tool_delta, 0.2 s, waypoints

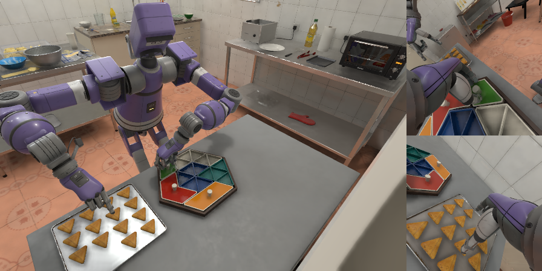R -319 595 404, 0 100 0, 87 0 -49, 69, tips 15 -10 124, 15 104 124, 6 43 74, -10 40 66. L -142 670 649, -3 100 1, 88 2 47, 33, tips 15 -22 125, 23 -71 126, 7 -71 125, -10 -42 61. Base. Camera 1602, 1 62 79, 100 -2 0

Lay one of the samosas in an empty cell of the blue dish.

R500500500500500500499t501500501i500500500m500500500r500500500 L500500500500500500501t501500500i500500500m500500500r500501505 B500500500
